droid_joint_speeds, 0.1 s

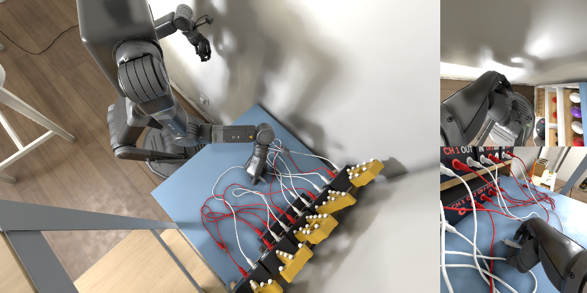R joints 9 2 18 88 -43 -100 131, 335 -473 3, 26 -34 -90, -84 -55 -4, 9, tips 18 30 106, 18 64 107, 7 44 74, -10 40 66, -21 39 60. L joints -16 12 -18 141 5 -100 89, 261 114 110, 3 -64 -77, -54 -66 53, 8, tips 18 -31 106, 18 -63 108, 7 -44 74, -10 -41 66, -21 -39 60. Torso joints 362. Base. Camera 77 -608 940, 13 33 -94, 96 -30 3

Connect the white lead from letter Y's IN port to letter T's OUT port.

[-0.01, 0.00, 0.01, -0.06, 0.01, 0.05, 0.04, 0.91, 0.000, 0.000, 0.000, 0.000, 0.000, 0.000, 0.000, 0.000, 0.000, 0.000, 0.000, 0.000, 0.000, 0.000, 0.000, 0.00, 0.00, 0.00, 0.00, 0.00, 0.00, 0.00, 0.92, 0.000, 0.000, 0.000, 0.000, 0.000, 0.000, 0.000, 0.000, 0.000, 0.000, 0.000, 0.000, 0.000, 0.000, 0.000, 0.000, 0.000, 0.000, 0.00]
